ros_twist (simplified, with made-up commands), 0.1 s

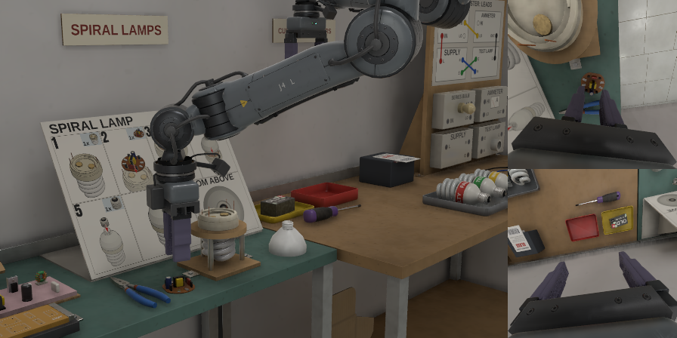R 603 -218 339, 0 0 -100, 0 100 0, 94. L 370 365 65, 0 0 -100, -95 33 0, 29. Base. Camera -459 988 415, 70 -68 -20, -70 -72 0

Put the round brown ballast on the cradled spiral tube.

right_twist: {linear: {x: 0.000, y: 0.000, z: 0.000}, angular: {x: 0.00, y: 0.00, z: 0.00}}
right_gripper: {position: 0.094}
left_twist: {linear: {x: -0.001, y: 0.000, z: -0.027}, angular: {x: 0.00, y: 0.00, z: 0.00}}
left_gripper: {position: 0.029}
cmd_vel: {linear: {x: 0.000, y: 0.000}, angular: {z: 0.00}}
